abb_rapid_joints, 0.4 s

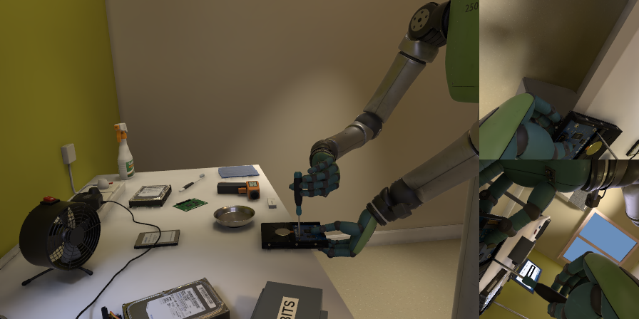R joints 16 25 -40 91 -66 20 9, 575 -13 136, 94 32 -9, -32 95 2, 13, tips 13 30 126, 21 58 124, 3 58 123, -12 66 122, -27 70 109. L joints 63 15 -126 87 -9 -52 -80, 527 -25 4, 84 -54 -6, -4 -18 98, 10, tips 16 -30 126, 23 -57 124, 4 -54 121, -12 -53 120, -28 -62 109. Camera 878 607 373, -25 -94 -24, -96 27 -4
T_ROB_R: MoveAbsJ [16.4,25.0,-40.1,90.8,-66.0,20.0,8.6], vmax, fine, tool0;
T_ROB_R: g_MoveTo 12.8;
T_ROB_R: Set_thumb [12.9,30.2,125.7];
T_ROB_R: Set_index [21.2,58.0,124.3];
T_ROB_R: Set_middle [3.5,57.9,123.4];
T_ROB_R: Set_ring [-12.3,65.7,121.5];
T_ROB_R: Set_little [-27.1,69.6,109.4];
T_ROB_L: MoveAbsJ [62.7,14.7,-125.8,87.4,-8.5,-51.6,-79.9], vmax, fine, tool0;
T_ROB_L: g_MoveTo 10.0;
T_ROB_L: Set_thumb [16.3,-30.4,126.0];
T_ROB_L: Set_index [22.6,-56.6,124.4];
T_ROB_L: Set_middle [3.8,-54.2,121.1];
T_ROB_L: Set_ring [-12.4,-52.8,119.8];
T_ROB_L: Set_little [-27.6,-62.0,109.0];

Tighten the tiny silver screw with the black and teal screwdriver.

T_ROB_R: MoveAbsJ [22.5,27.8,-60.8,96.6,-61.5,-20.5,9.7], vmax, fine, tool0;
T_ROB_R: g_MoveTo 0.0;
T_ROB_R: Set_thumb [16.7,58.8,115.5];
T_ROB_R: Set_index [20.4,45.7,119.5];
T_ROB_R: Set_middle [4.5,46.7,118.0];
T_ROB_R: Set_ring [-12.3,65.3,122.3];
T_ROB_R: Set_little [-27.0,69.7,109.4];
T_ROB_L: MoveAbsJ [62.6,14.6,-125.9,87.2,-8.5,-51.6,-80.0], vmax, fine, tool0;
T_ROB_L: g_MoveTo 0.0;
T_ROB_L: Set_thumb [17.1,-53.2,119.0];
T_ROB_L: Set_index [21.1,-47.4,120.2];
T_ROB_L: Set_middle [4.2,-50.1,119.0];
T_ROB_L: Set_ring [-12.4,-52.6,119.7];
T_ROB_L: Set_little [-27.3,-62.6,108.9];
